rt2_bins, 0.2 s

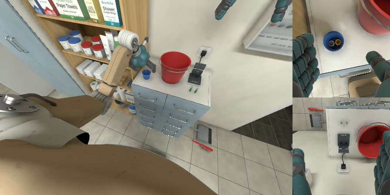R 667 -150 489, -1 0 -100, 0 100 0, 156, tips 0 -96 181, 43 93 184, 14 93 184, -14 93 184, -43 93 184. L 626 251 159, 49 -9 -86, -19 -98 0, 107, tips 0 68 180, 43 -65 184, 14 -65 184, -14 -65 184, -43 -65 184. Camera 90 29 599, 54 21 -82, 37 -93 0

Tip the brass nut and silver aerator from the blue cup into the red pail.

0 128 128 128 128 128 128 0 128 128 128 128 128 128 128 128 128 128 128 128 128 128 128 128 128 128 128 128 128 81 128 128 128 128 128 128 128 128 128 128 128 128 128 128 128
